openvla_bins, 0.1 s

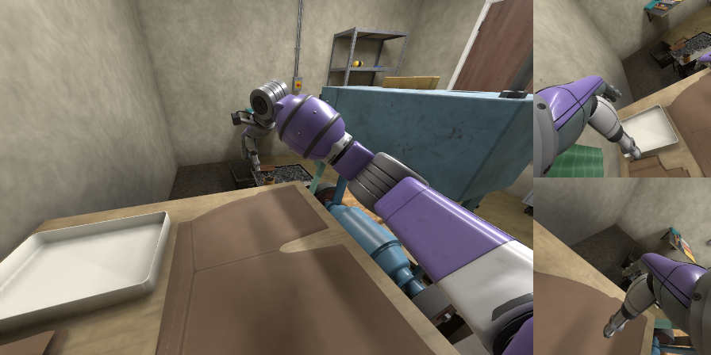R -50 -50 571, 0 87 49, -41 -45 79, 96, tips 15 -12 123, 21 106 124, 4 106 125, -13 107 122. L -313 -197 120, 0 87 49, 42 44 -79, 96, tips 15 12 123, 21 -106 124, 4 -106 125, -13 -107 122. Base. Head -25 29. Camera 437, 0 -87 -49

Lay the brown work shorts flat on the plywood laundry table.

128 128 128 128 128 128 255 128 128 128 128 128 128 128 128 128 128 128 128 128 128 128 128 128 128 255 128 128 128 128 128 128 128 128 128 128 128 128 144 124 122 128 128
